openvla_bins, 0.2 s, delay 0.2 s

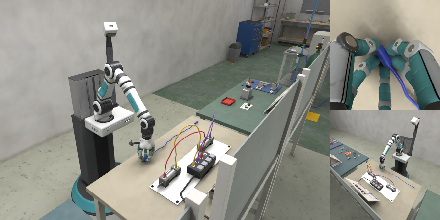R -126 307 1542, -9 92 39, 55 -28 79, 27, tips 0 -27 147, 17 -5 147, 11 15 147, -12 16 148, -16 -5 147. Base. Camera 1009, 3 -89 -46

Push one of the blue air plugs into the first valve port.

128 125 127 123 127 130 40 128 128 128 127 128 128 128 128 128 129 127 127 128 128 127 128 128 128
